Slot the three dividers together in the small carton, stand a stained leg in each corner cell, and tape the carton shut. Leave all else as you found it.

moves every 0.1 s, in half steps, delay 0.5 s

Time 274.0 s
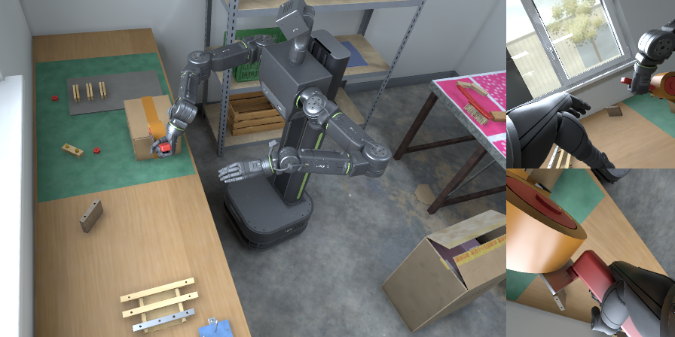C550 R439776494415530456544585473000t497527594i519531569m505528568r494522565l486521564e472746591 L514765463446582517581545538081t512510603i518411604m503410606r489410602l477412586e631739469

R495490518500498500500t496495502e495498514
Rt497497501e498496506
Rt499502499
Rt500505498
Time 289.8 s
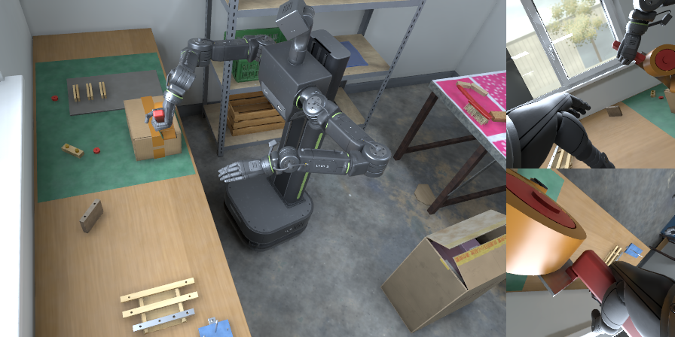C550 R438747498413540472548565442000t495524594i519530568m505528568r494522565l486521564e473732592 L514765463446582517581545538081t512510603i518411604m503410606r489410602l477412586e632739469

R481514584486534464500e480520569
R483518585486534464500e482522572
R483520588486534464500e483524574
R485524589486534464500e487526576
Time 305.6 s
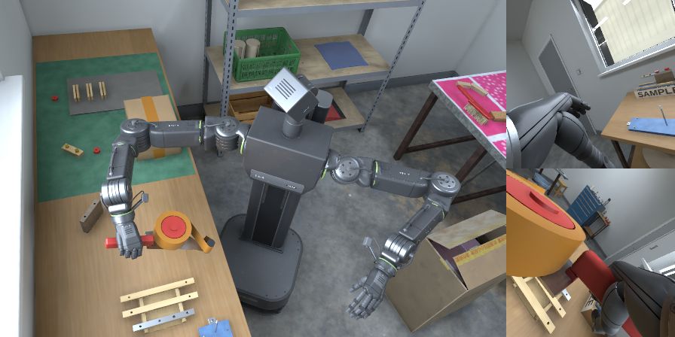C550 R438779389494599485551491414000t494524594i519530569m505528568r494522565l486521564e431751486 L601765356450582475532545583081t512510603i518411604m503410606r489410602l477412586e682739441

R391574532
R406584528e506522477
R425596521501502498500e508526471
R451606515
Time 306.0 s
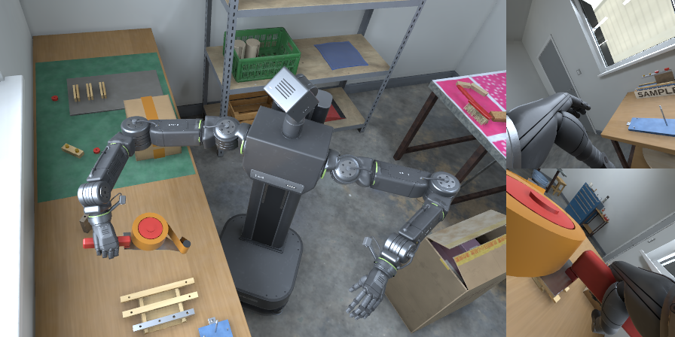C550 R419790394494599485549490414000t494524594i519530569m505528568r494522565l486521564e430753489 L600765356450582475532545583081t512510603i518411604m503410606r489410602l477412586e682739441

R472610510
R489608505
R498598503
R502582504
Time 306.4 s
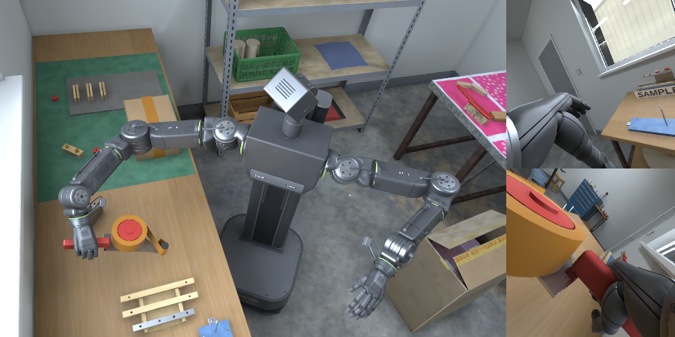C550 R404804397494599485548489413000t494524594i519530569m505528568r494522565l486521564e431757487 L600765356450583475532545583081t512510603i518411604m503410606r489410602l477412586e682740441

R505564503
R505548503
R503538502
R503528502
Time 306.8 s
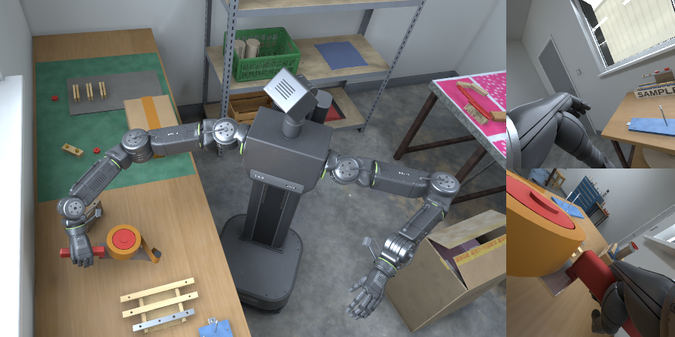C550 R401820398494599485548489413000t494524594i519530569m505528568r494522565l486521564e433763482 L600765356450583474532545583081t512510603i518411604m503410606r489410602l477412586e682740441

R503522502
R503512502
hold
R502502501
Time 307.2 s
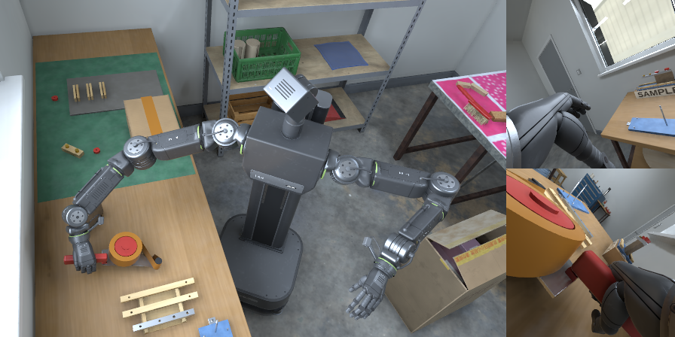C550 R401829398494599484548489413000t494524594i519530569m505528568r494522565l486521564e434768480 L600765356450583474532545583081t512510603i518411604m503410606r489410602l477412586e682740441

hold
hold
hold
hold
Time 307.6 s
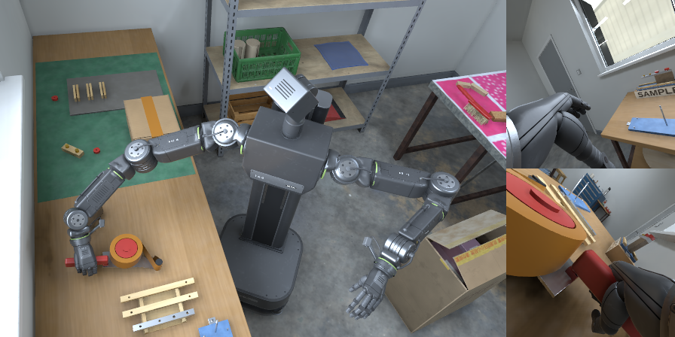C550 R402832398495599485548489413000t494524594i519530568m505528568r494522565l486521564e435769478 L600765356450583474532545583081t512510603i518411604m503410606r489410602l477412586e682740441

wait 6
Rt499499502i500499498m500500498r500500497l503499494
Rt497493500i500500505m500504509r499505511l500506509
Rt496491501i500505509m500505510l499506509
Rt494487502i499506509m500506510r498506511l499506509
Rt496490503i499507509m500507510r498507510l499508508
Rt498494502i499506507m499508509r498508510l499509508
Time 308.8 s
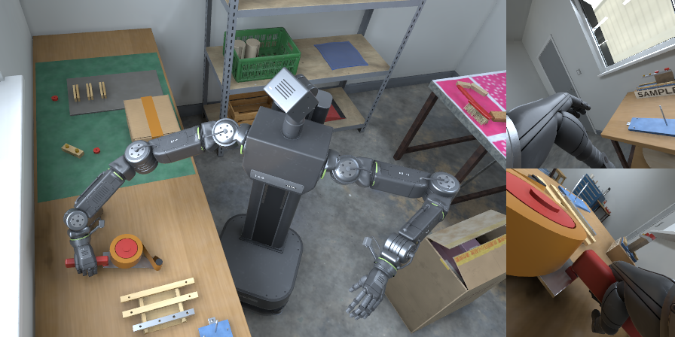C550 R402833398495599485548489413000t494522595i519530569m505528568r494523566l486521565e435770478 L600765356450583475532545583081t512510603i518411604m503410606r489410602l477412586e682740441

Rt501502501i499500504m499506507r499509509l499509507
R502498501498502503500t502505501i500497503m499503506r500508508l498510507
Rt501506500m500500504r500507507l498510506
Ri500499503m500500504r499505505l496510505
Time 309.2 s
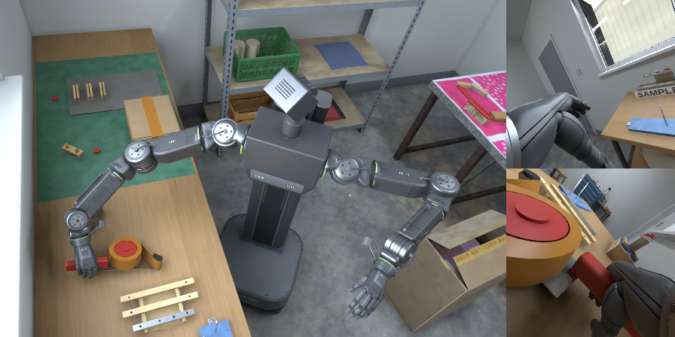C550 R401833398495599485548489413013t488510597i518536579m505535580r492529579l483529576e435770478 L600765356450583475532545583081t512510603i518411604m503410606r489410602l477412586e682740441

Rt500503499i500499503m500501504r499503504l498506503
Rm500501504r499503504l500502502
Ri500499503m500501504r500502504
Ri500500503m500502504r500502504l501499501
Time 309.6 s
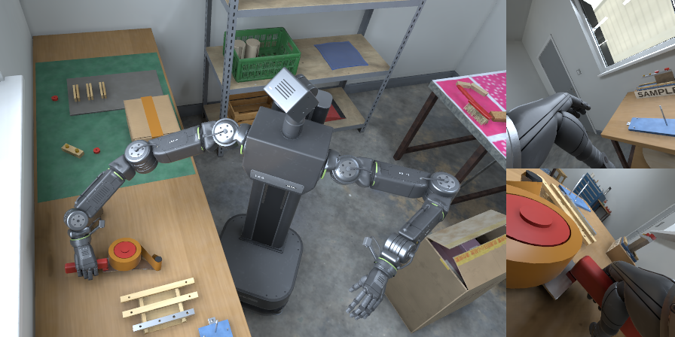C550 R401833398494599485547489413013t490513599i518536586m504541590r491539590l480542586e435769479 L600765356450583475532545583081t512510603i518411604m503410606r489410602l477412586e682740441

Ri500502504m500502504r500503504l500500502
Ri501504505m500503504r500504504l499501502
Ri500506505m500503504r500504503l499503502
Ri499508505m500503504r499504503l499504502
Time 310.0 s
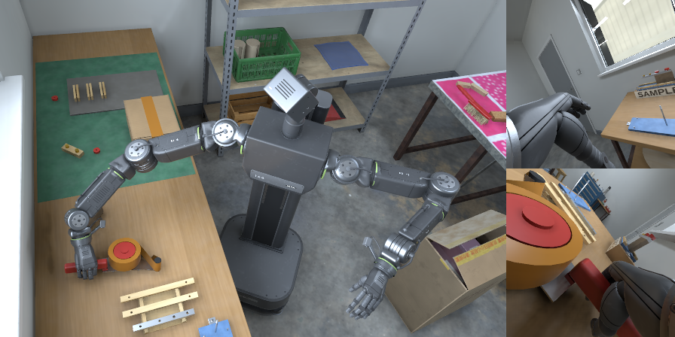C550 R401833398493599484547489413011t490516598i517536590m504543596r490543596l479547589e435769479 L600765356450583475532545583081t512510603i518411604m503410606r489410602l477412586e682740441

R501496503i498508505m500503504
Rt501499500i498505503m500503503
Rt499496501i497501502
Rt498499501i499497501
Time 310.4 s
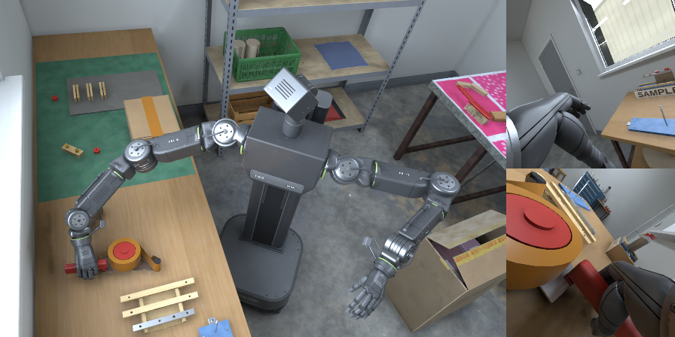C550 R401833398493599484547489413015t490516598i518541597m504546601r490547601l478549592e435769479 L600765356450583475532545583081t512510603i518411604m503410606r489410602l477412586e682740441

Rt497501501i500493500
Rt498501501i502493500
Rt499499501i502495500
Rt501496501i502500501
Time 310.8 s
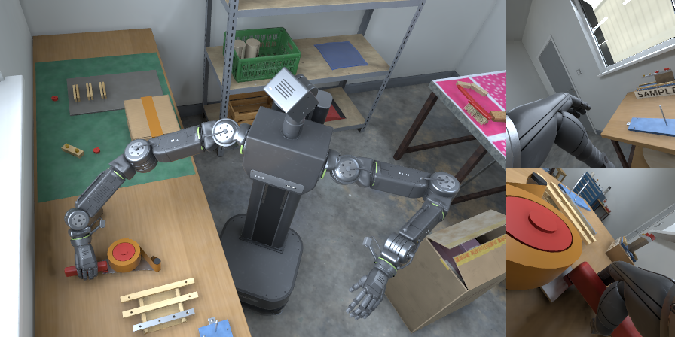C550 R401833398493599484547489413022t490514598i515548601m504549604r489549602l477551593e435769479 L600765356450583474532545583081t512510603i518411604m503410606r489410602l477412586e682740441

Rt502494501i503505503
R502498501500498500500t504494500i504510503
Rt504493500i503509502m500502501r501502500l500501500
Rt497491499i500507500m500509501r501508499l501509500
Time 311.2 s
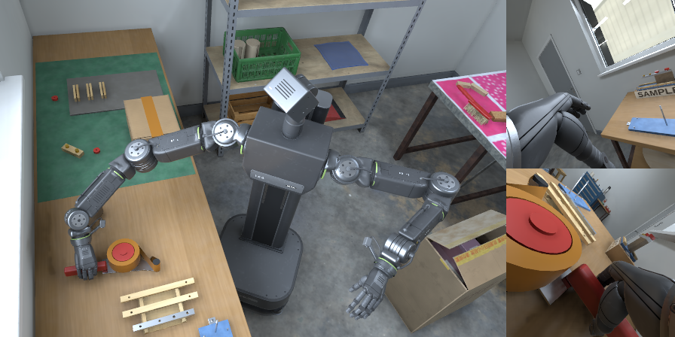C550 R401833398493599484547489412025t489510600i516545603m504550605r489549602l477551593e435769479 L600765356450583475532545583081t512510603i518411604m503410606r489410602l477412586e682740441

Rt492488496i498508500m500510501r501511501l501515500
Rt491490495i498510500m500510501r501512501l501515499
Ri499511500m500511500r500513501l500512499
Ri499511499m500511500r500512500l500508499
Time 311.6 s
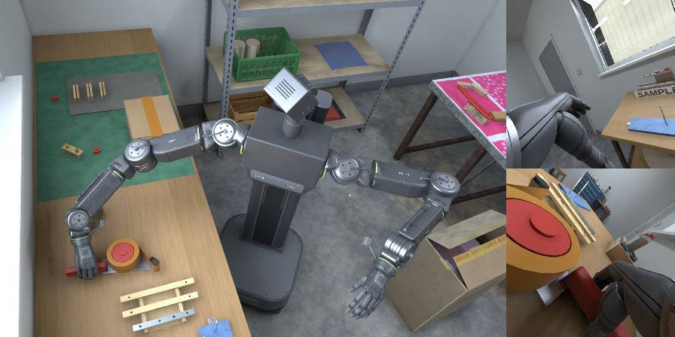C550 R401833398493599484548489413036t493503601i520554607m504550605r489550602l477552593e435769479 L601765356450582474532545583081t512510603i518411604m503410606r489410602l477412586e682740441

Ri500511499m500511500r499512499l500505499
Ri500508499m500510499r499509499l499505499
Rl499505499
hold
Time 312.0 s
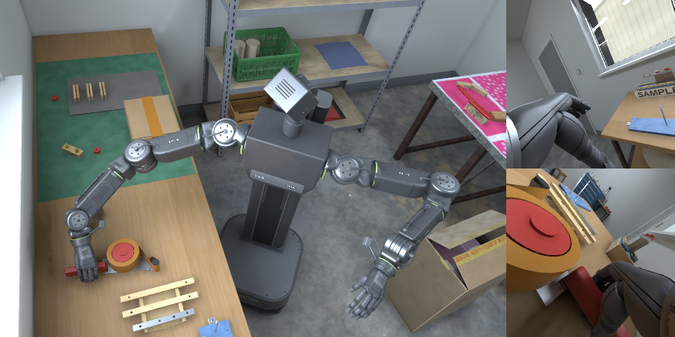C550 R401833398494599484548489413060t484491597i518565606m504563606r490564603l478568593e435770479 L600765356450582475532545583081t512510603i518411604m503410606r489410602l477412586e682740441

Rr500501500l500502499
hold
hold
hold
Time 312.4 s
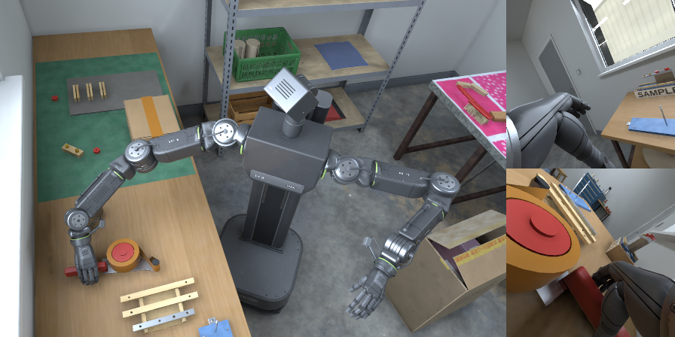C550 R401833398494599484548489413073t483490596i518576605m504576605r489576602l477577591e435770479 L600765356450583475532545583081t512510603i518411604m503410606r489410602l477412586e682740441

Rl499503499
hold
hold
hold
hold
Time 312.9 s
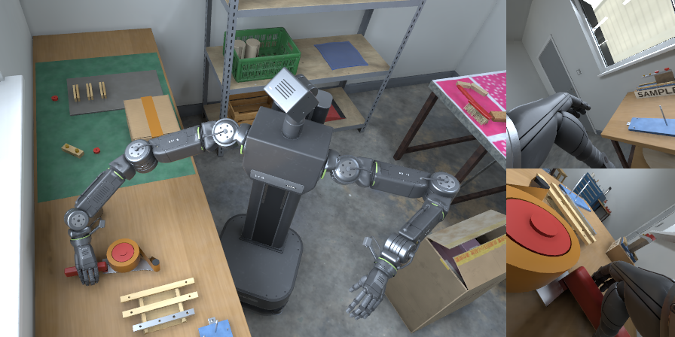C550 R401833398494599484548489413073t483490596i518576605m504576605r489577602l477577591e435770479 L600765356450582475532545583081t512510603i518411604m503410606r489410602l477412586e682740441

hold
R501492503501500498500
R502484504501500496500
R502468504
R502450501
R502430501
R501412503e486456520
R503398502
R507388505
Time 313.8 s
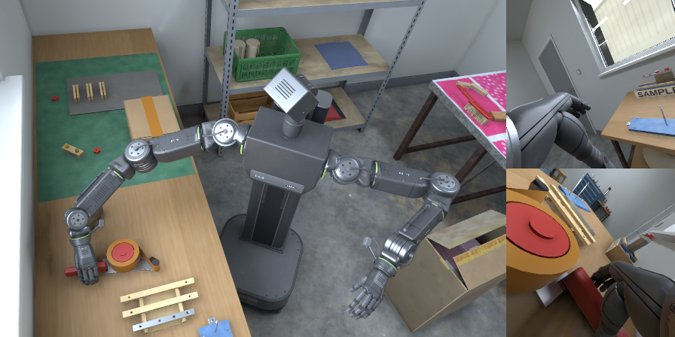C550 R402831398495599485548489413073t483490596i518576605m504576605r489577602l477577591e434769479 L600765356450583475532545583081t512510603i518411604m503410606r489410602l477412586e682740441

R515384510
R523380516
R537380523
R549382531
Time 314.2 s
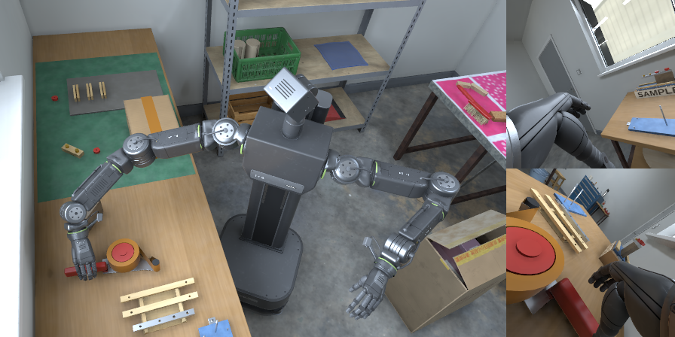C550 R402816398495599485548489413073t483490596i518576605m504576605r489577602l477577591e433763482 L600765356450583474532545583081t512510603i518411604m503410606r489410602l477412586e682739441

R555392533
R555402533
R548418528
R539434524
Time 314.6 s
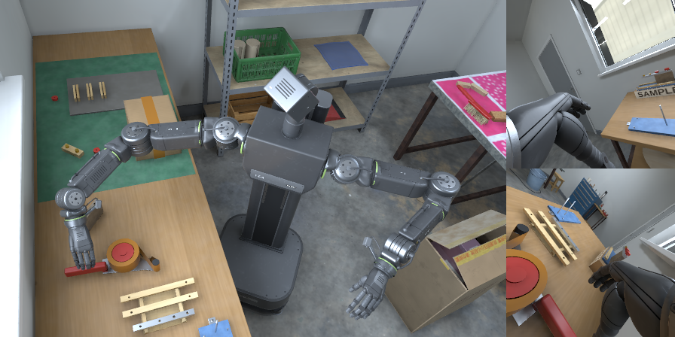C550 R405798400495599485548489413073t483490596i518576605m504576605r489577602l477577591e431755489 L600765356450583475532545583081t512510603i518411604m503410606r489410602l477412586e682739441

R531452519
R520468514
R512480508
hold
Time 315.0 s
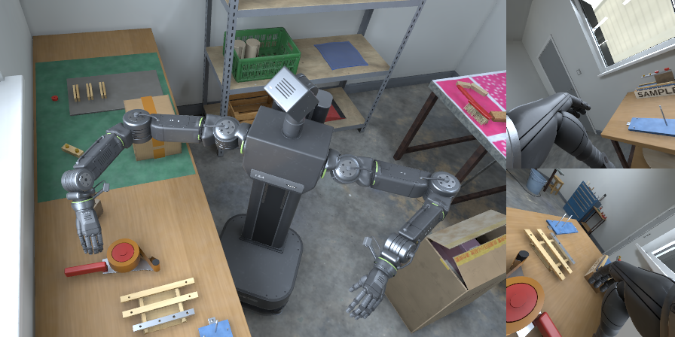C550 R413784405495599485547489413073t483490596i518576605m504576605r489577602l477577591e430750498 L601765356450582475532545583081t512510603i518411604m503410606r489410602l477412586e682739441

hold
R503498502
hold
hold
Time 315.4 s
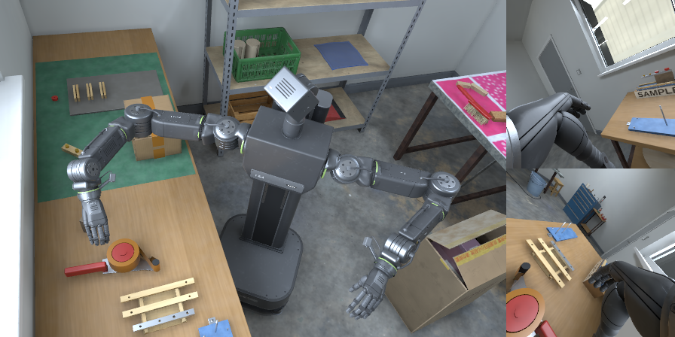C550 R416778407495599485547489413073t483490596i518576605m504576605r489577602l477577591e431748501 L601765356450582475532545583081t512510603i518411604m503410606r489410602l477412586e682739441

hold
hold
hold
hold
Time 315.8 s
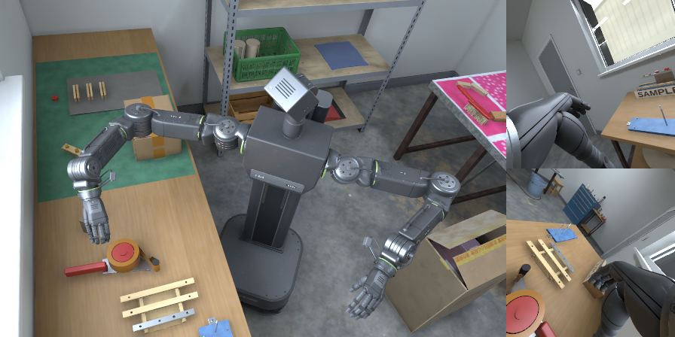C550 R417777407496599485548489413073t483490596i518576605m504576605r489577602l477577591e431748501 L600765356450583475532545583081t512510603i518411604m503410606r489410602l477412586e682739441

hold
hold
hold
hold
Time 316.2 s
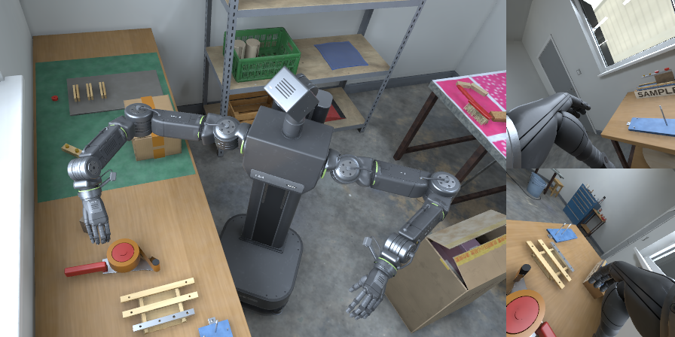C550 R417778407496599485548489413073t483490596i518576605m504576605r489577602l477577591e431748501 L600765356450583474532545583081t512510603i518411604m503410606r489410602l477412586e682739441

hold
hold
hold
hold
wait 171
done
